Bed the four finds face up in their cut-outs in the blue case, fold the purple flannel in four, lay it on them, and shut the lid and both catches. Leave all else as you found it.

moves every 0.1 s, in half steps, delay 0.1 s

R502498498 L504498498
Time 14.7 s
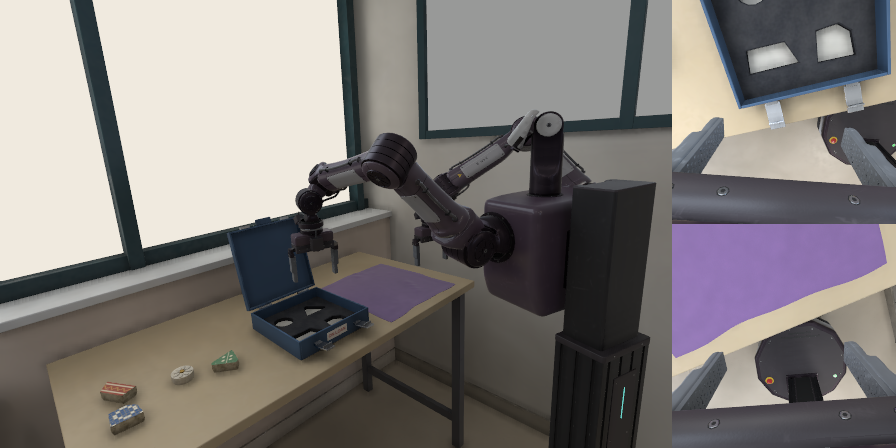C513 R581616567500600500592500539110e651510545 L482598503500600500592500539110e531515445

R502496498 L504496498
R504490500e496494500 L502490498e496492506
R504482500e496486502 L502482500e496484506
R504474498e496478502 L504474500e496476504
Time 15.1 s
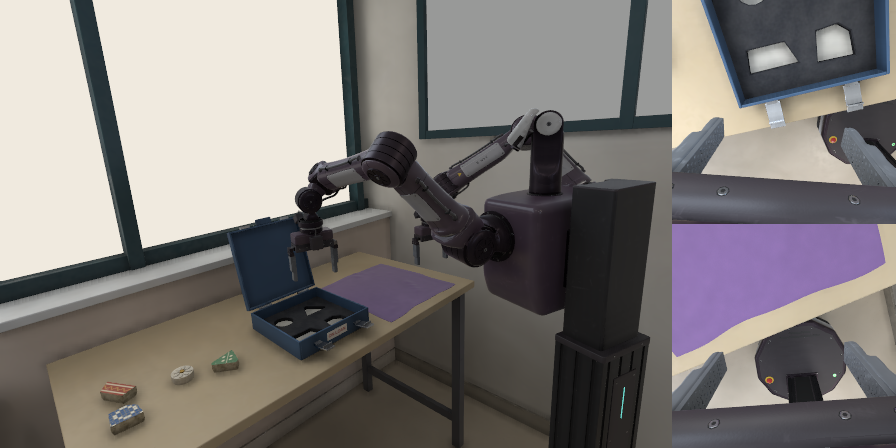C513 R581615567500600500592500539110e651509545 L482596503500600500592500539110e531514445

R502468498e494470502 L504466498e496468504
R502460500e494464500 L504458498e496460504
R504454498e496460500 L504452498e498458506
R504448498e500458498 L504446500e500456508
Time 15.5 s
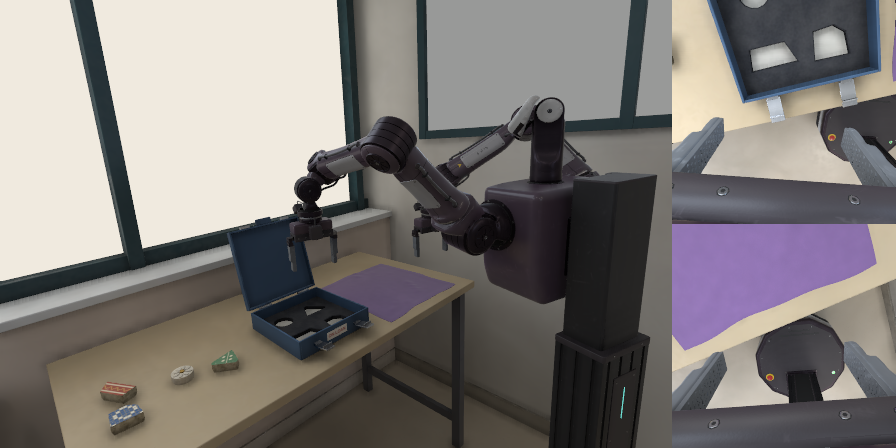C513 R581607567500600500592500539110e651502545 L482588503500600500592500539110e531507445

R504450500e498460498 L502448500e500458508
R502456500e496462500 L502456498e498460506
R502460500e494464500 L502460498e496462504
R502460498e494464500 L502460500e496462504
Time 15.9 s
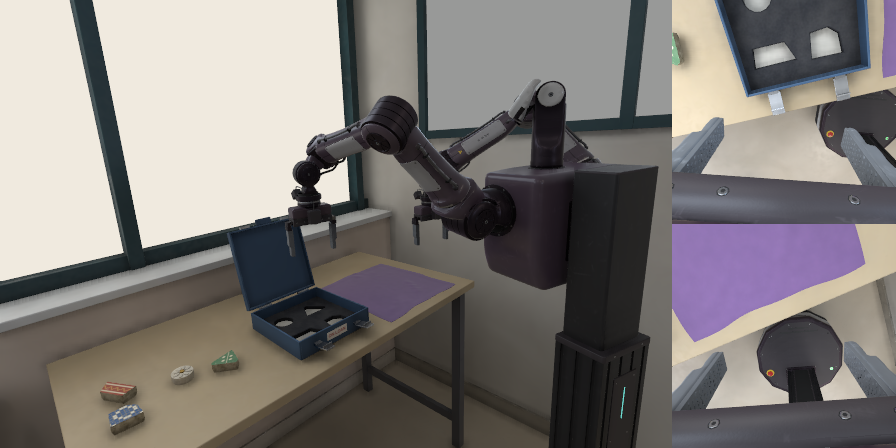C513 R581596567500600500592500539110e651492544 L482578503500600500592500539110e532497445

R502462498e494464502 L504462500e496462504
R504460498e496462502 L504460498e496460504
R504456500e496460500 L504456498e498460504
R504458500e496462500 L504456498e496460506
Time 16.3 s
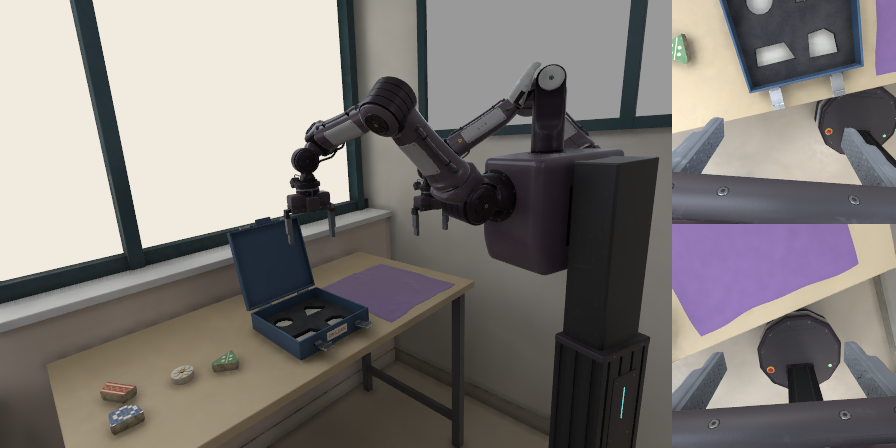C513 R581588567500600500592500539110e651484545 L482569503500600500592500539110e532489445

R504458498e496462500 L504456500e496460506
R502458498e494462500 L502458500e496460506
R502456500e494462500 L502458498e496460506
R504460500e494464502 L504458498e496460504
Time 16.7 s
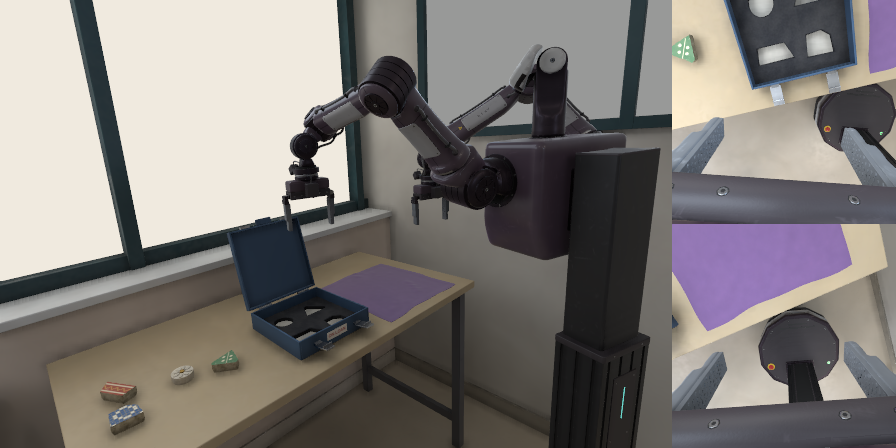C513 R581578567500600500592500539110e651474544 L482560503500600500592500539110e532479445

R504458498e496462502 L504456498e498460504
R504458498e496462500 L504458498e496460506
R504458500e494462500 L504458498e496460506
R504458500e494462500 L504456500e496460506
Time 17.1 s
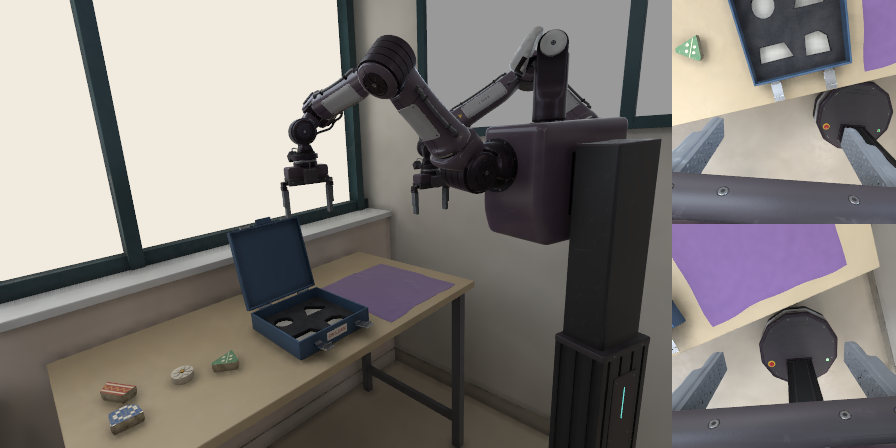C513 R581569567500600500592500539110e651465544 L482551503500600500592500539110e532470445

R502460498e494464502 L504460500e496460506
R502460498e494464502 L504460498e496462506
R502458498e496462500 L502456498e496460506
R504458498e494462500 L502458500e496460506
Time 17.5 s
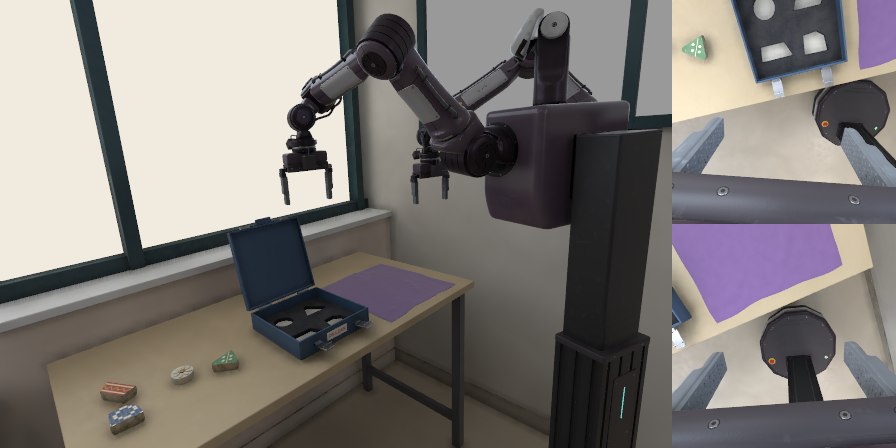C513 R581560567500600500592500539110e651456545 L482542503500600500592500539110e532461445

R504460500e494462502 L504458498e496460506
R504458500e494462502 L506458498e496460504
R504456498e496462500 L504456498e496458506
R504458498e496462500 L504456498e496460506
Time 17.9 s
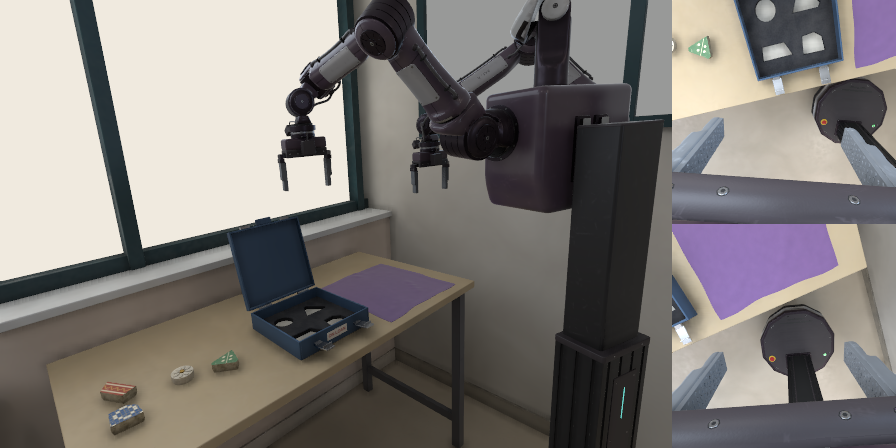C513 R581551567500600500592500539110e651447545 L482533503500600500592500539110e532452445

R504460498e494464502 L504460498e496462506
R504466500e492466502 L504466500e494464504
R504474500e490472505 L504474500e492468504
R504482498e492482502 L504482498e494480504
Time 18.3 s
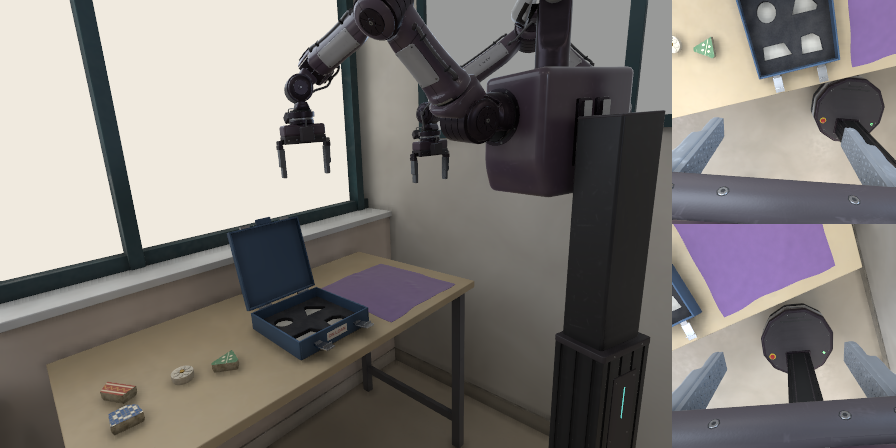C513 R581543567500600500592500539110e651438545 L482525503500600500592500539110e531443445

Re494494500 L504490498e496492506
hold
hold
R502498500500502502500 L504496498500502502500
R500504502496512508500 L500504500500508506500
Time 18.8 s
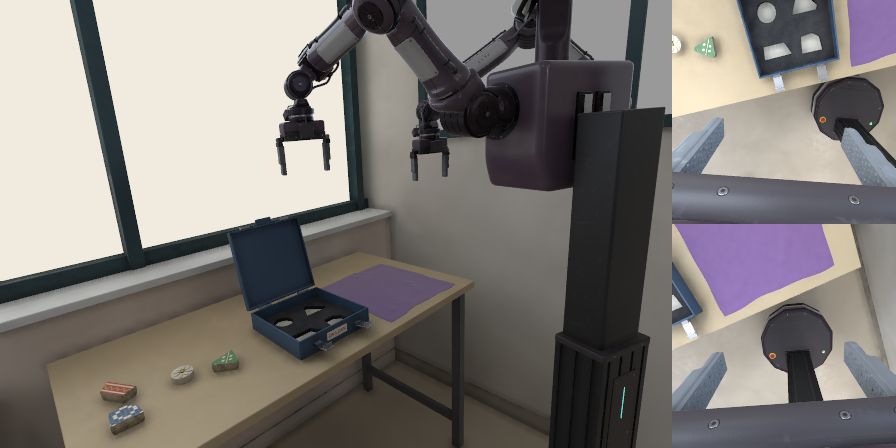C513 R581542567500600500592500539110e651435545 L482523503500600500592500539110e531440444

R500512506491522515497 L498516500501514510500
R499520510485534519500 L494526502501520514500
R495528514481544523494 L492534502499526518500
R493534518476556528500 L488546503499532522500
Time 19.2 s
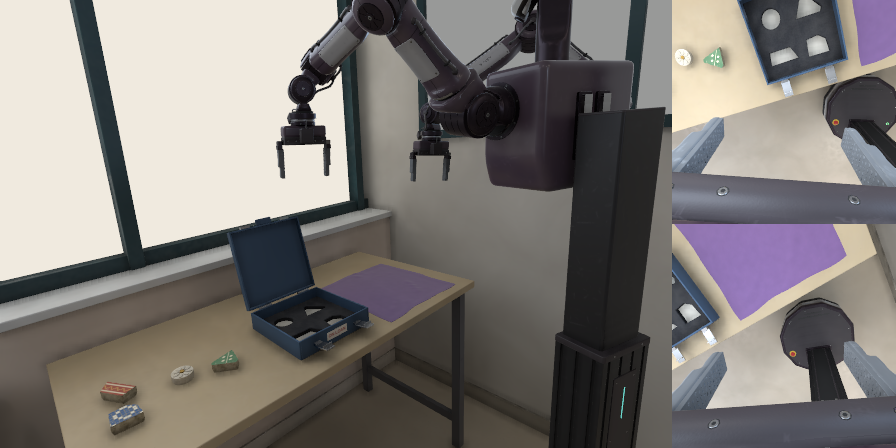C513 R580545569490599494597511524110e656438553 L481527503493600500595506530110e531442443

R493538520472564530492 L486554505500536526500
R495540522470570530500e576588592 L486558505500536528500
R495542524468574528497e581600583 L486558505500536530497
R500542530468576526500 L488556505500534530500
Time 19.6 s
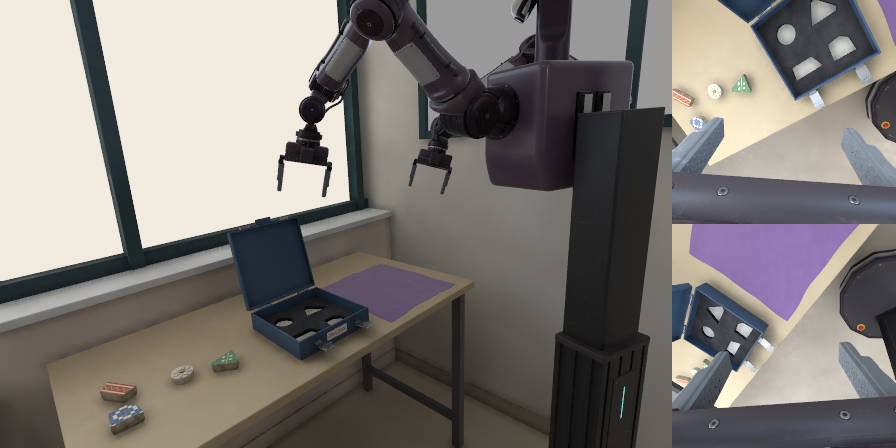C513 R577553573464592485591531473100e671452572 L477539504475597503597525504110e529445440

R500540532468574526497 L488554505500530530496
R502540532468574526500 L488554503500528530500e483514509
R506542534470576526497 L490552503500526528500e481514511
R512542535469578524500 L494548504500522528500e477520511
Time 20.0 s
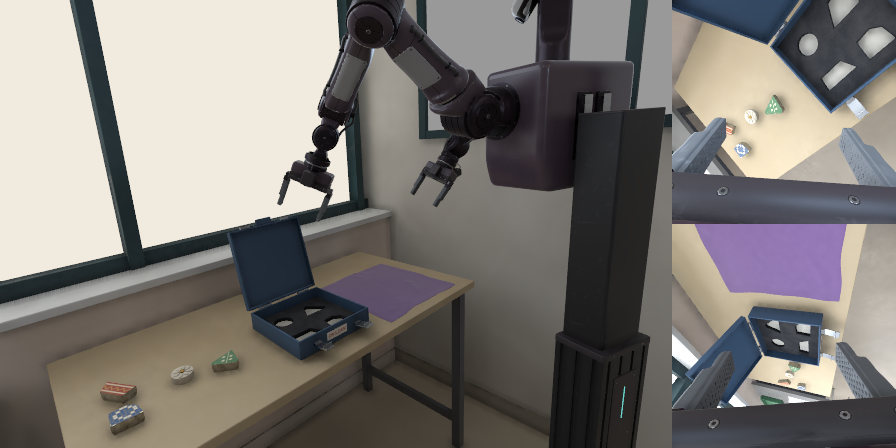C513 R577563581439579491552531421094e686471582 L474552506456589511587546481106e526448439

R516542537469578524496 L496548504502520528500e473526512
R518542537469576524500 L496546502502516528500
R522542537469576524497 L496542500500514528497
R528542538471578524500 L498542498498510528500
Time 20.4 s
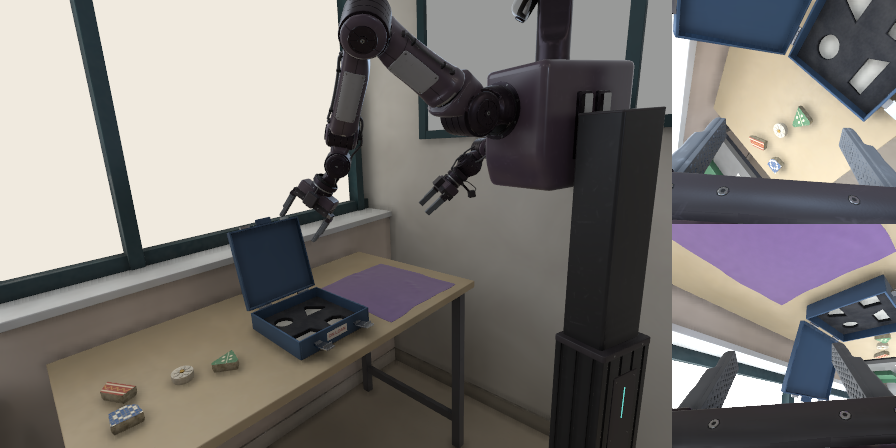C513 R579573589428567514493513401087e696487584 L472563507440578519572563469106e521453442

R533540540471578524496e512558497 L500540498500508528500
R536540538474576526500 L502538496500504528500
R540540536474578526497 L504536492498498526496
R546540535474578528500 L504536492498494526500
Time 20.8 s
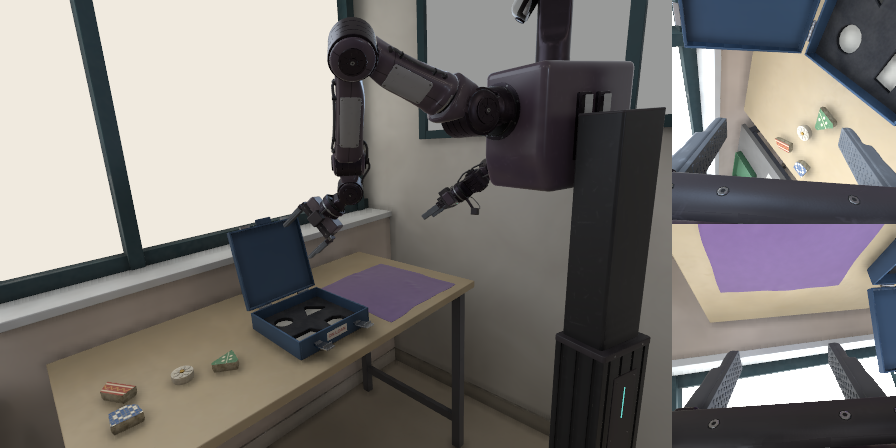C513 R586582598433561543438486423081e699501583 L471573507426564522555576464103e514463445

R548538533476578530496 L505536490498490526500
R550538531478576529500 L507536484497482524500
R554538531478576531497 L507536480497474520500
R558538527480576533500 L506538474497468512497
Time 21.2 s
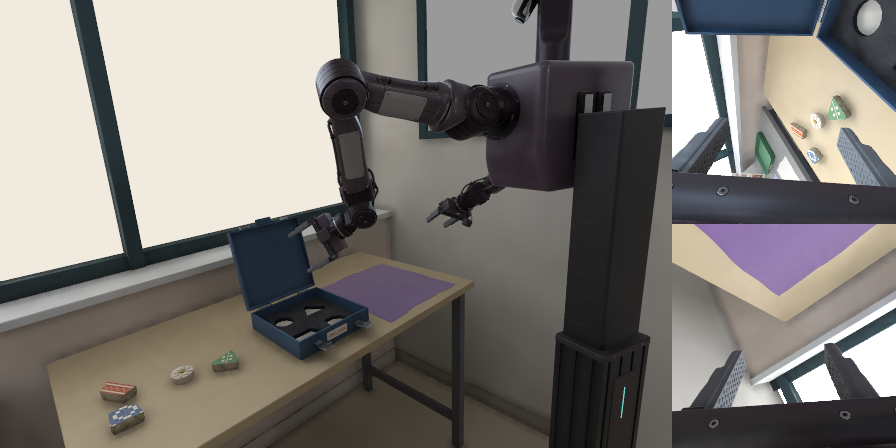C513 R596592606453559566413458475074e701515580 L472581505414549514543584466102e508482444

R560536524482576533496 L510536473496464504500
R559534522482574533500 L511532479498466498500
R559536522484572533497 L511534475498468492500
R563536520486572533500 L509536479497470486500e554616473
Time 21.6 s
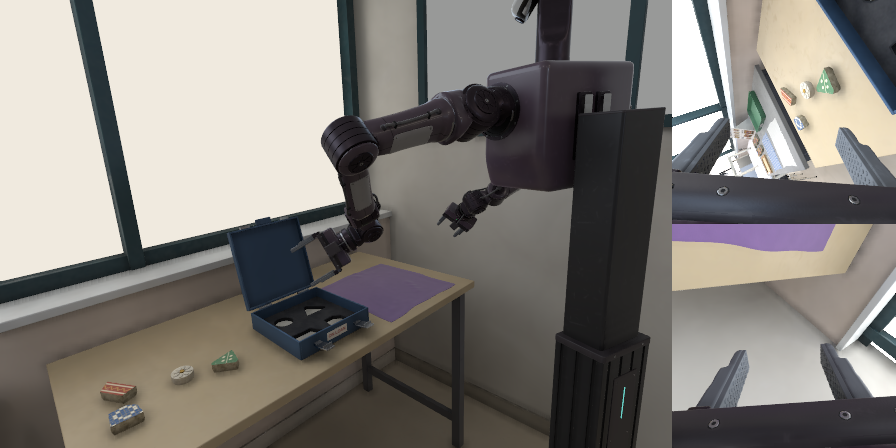C513 R608600612480562576429437532067e703530573 L473590500412546490547585475099e512509436

R565536516484574533496 L509540479499470480500e565616480
R567534514484576533500 L511542479503470476500
R569534512486578533497 L511544477504472472497
R571534510486578533500 L511544477506474468500
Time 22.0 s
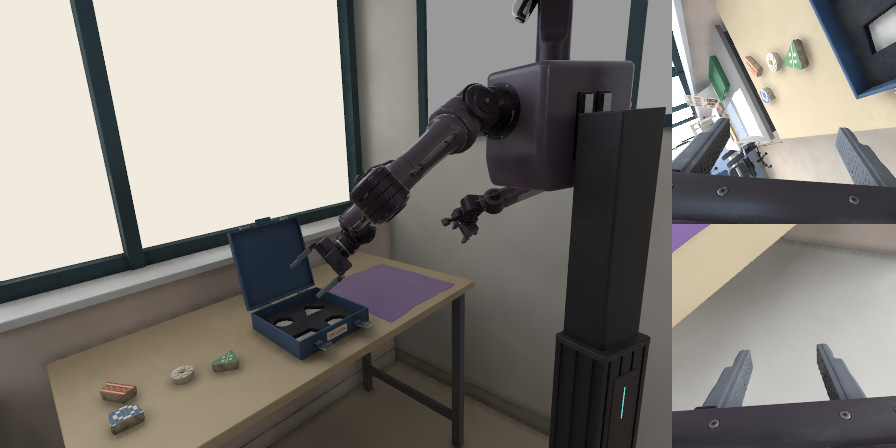C513 R622608616506569572477431569060e704544562 L474600495424558470563577488099e526533430

R569532508484578533496 L513544479508476465500
R568530506486578533500 L515546479512476465500
R568530504486578533497 L515546477516478463500
R566528502486578533500 L515546477520480463500
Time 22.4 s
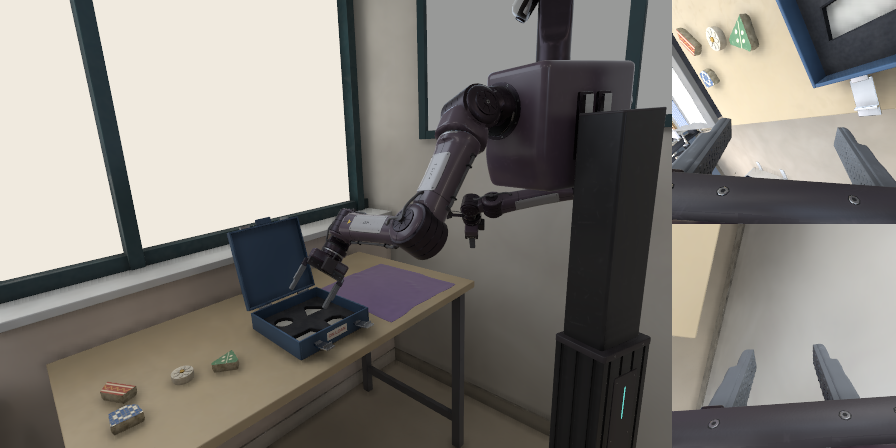C513 R637616618525581552538442572053e702556548 L476610490449577462582557506096e544552434

R564528498486578533497 L517544477522482463500
R564524498486578533500 L517542479524484466500
R564524498486578533497 L515540481526486470497
R562522496486576533500 L513534481527488476500
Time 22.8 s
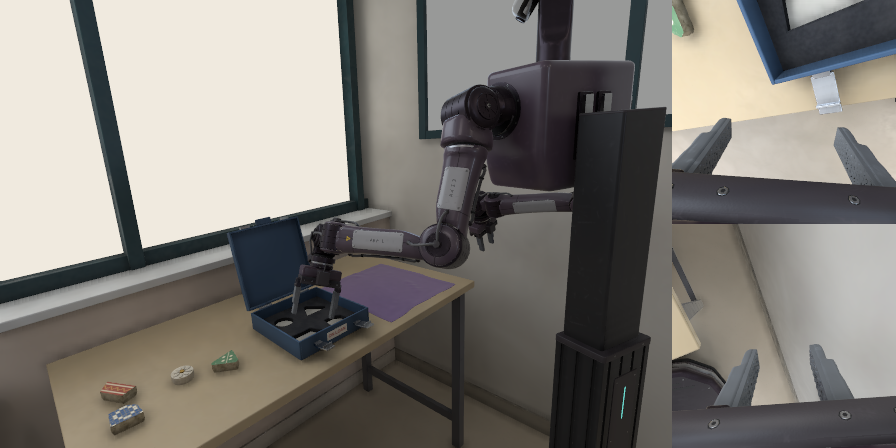C513 R652623618526593525586465539047e695564535 L479621485479593471592529526096e560564448

R556520495488572531497 L513530483527488480500
R550518495492564527500 L511524487525490486500
R544514497493556524500 L509518489521494491500
R534508498495544520500 L507514490516494495500
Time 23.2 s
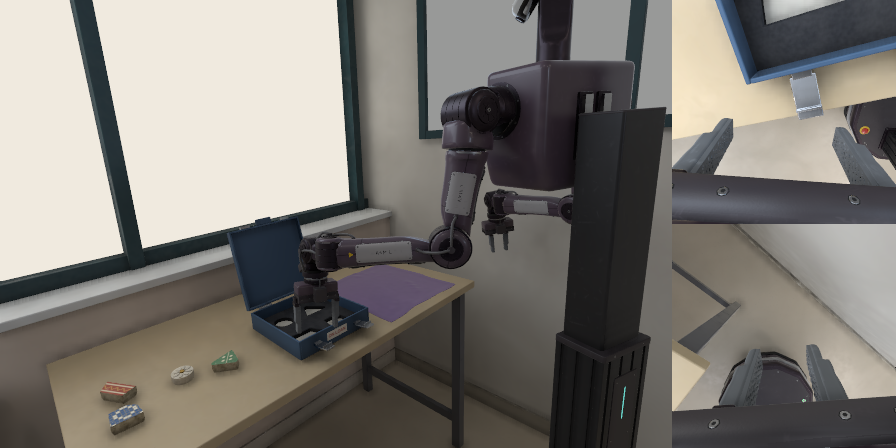C513 R664628617511599505599490488041e684567529 L482628482496599490592507537093e566568460

R526506498497534514500 L506510494512494497500
R516504499498520506500 L502504496508498498500
R506500500500506502500
L502498498
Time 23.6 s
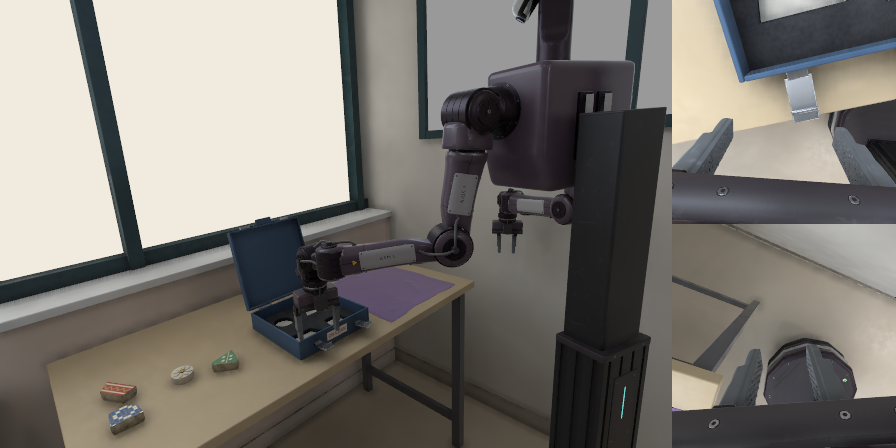C513 R669630616500600500593500463041e678567528 L483631481500600500591500541093e567568465

hold
hold
hold
R504498498
L504496498
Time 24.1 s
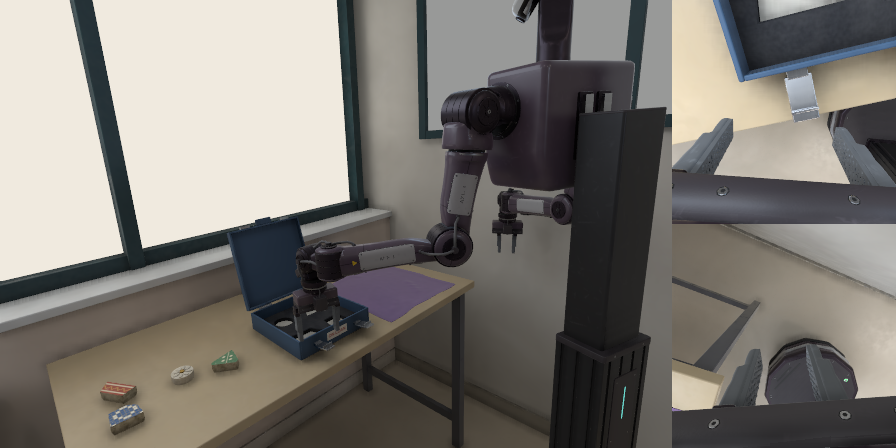C513 R669629617500600501593500463041e678567528 L483631480500600500591500541093e567568465

R504498498
hold
hold
hold
B502503501
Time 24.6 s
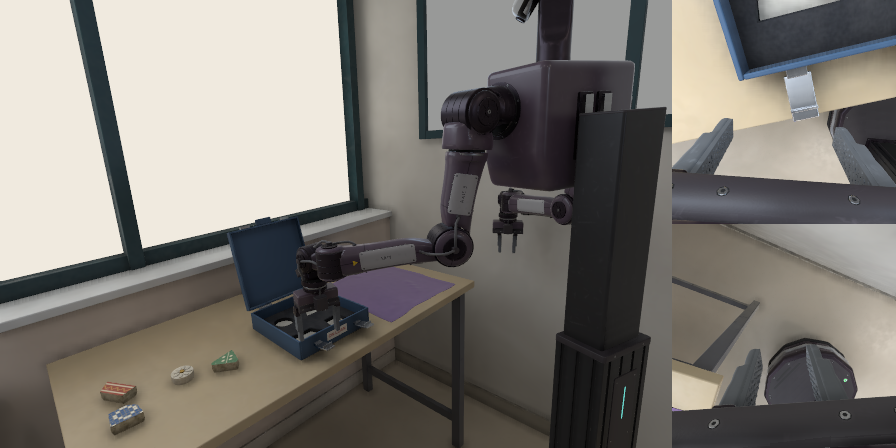C513 R670629616500600501593500463041e678567528 L483630480500600500591500541093e567568465

B506508504
B511516507
B515523511
B520530514
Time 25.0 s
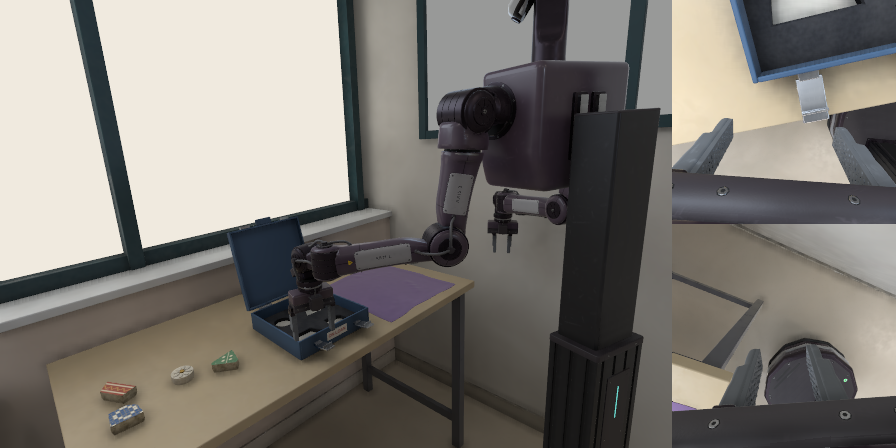C513 R663629618499600500593501464041e673567529 L478630479500600500591500542093e563568465

B524535516
R498498498 B527541518
B530546521
B533550523
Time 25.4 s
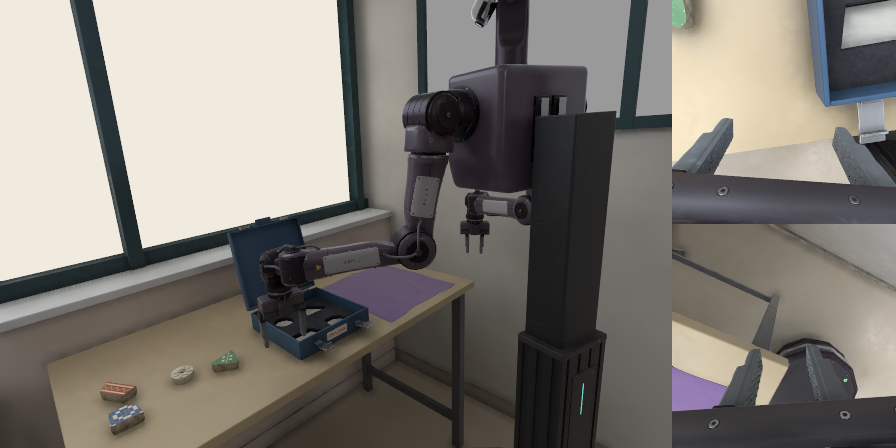C513 R634630623500600500595500469041e652567534 L458630474500600500588500547093e545568464

B535552524
B536555525
B537557526
B538557526
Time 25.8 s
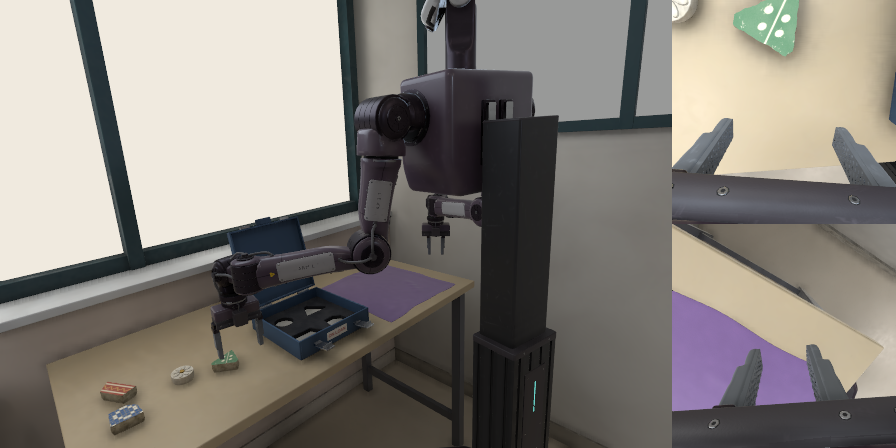C513 R595629627500600500597500477041e620567540 L430630465500600500585500553093e518568462

B538556526
B537555525
B535553524
B533550523
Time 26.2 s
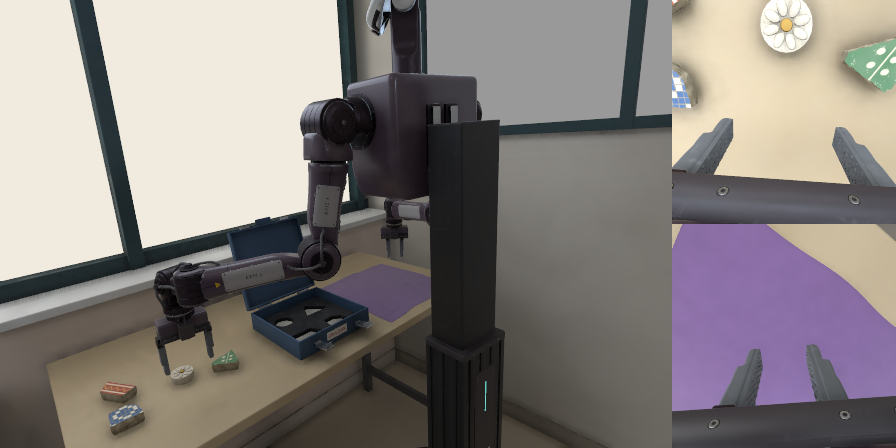C513 R553629628500600500599500484041e585567543 L401631453500600500580500560093e490568458

B530546521
B527542519
B524536517
B521530514
